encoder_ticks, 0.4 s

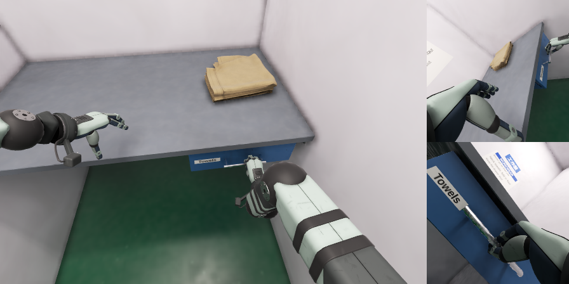R joints 84 -21 -3 77 39 78 39, 614 -74 713, 76 18 -62, 60 15 78, 0, tips 13 35 104, 18 42 105, 4 39 101, -11 39 102. L joints 170 80 26 125 50 0 -69, 467 308 967, 20 -7 -98, -91 37 -21, 81, tips 13 11 103, 18 -88 105, 3 -90 106, -11 -90 102. Torso joints 644. Base. Head 6 49. Camera 132 10 1374, 66 6 -75, 10 -100 0
3006,1812,2010,2922,2487,2939,2493,0,13,35,104,18,42,105,4,39,101,-11,39,102,3977,2962,2345,3466,2622,2052,1268,81,13,11,103,18,-88,105,3,-90,106,-11,-90,102,644,0,0,2048,2112,2602

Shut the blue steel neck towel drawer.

3011,1815,2003,2910,2435,2927,2447,0,18,63,90,16,26,96,4,38,101,-10,38,101,3976,2963,2344,3465,2621,2052,1267,81,13,11,104,18,-89,105,3,-89,105,-11,-90,102,644,0,0,2048,2111,2602
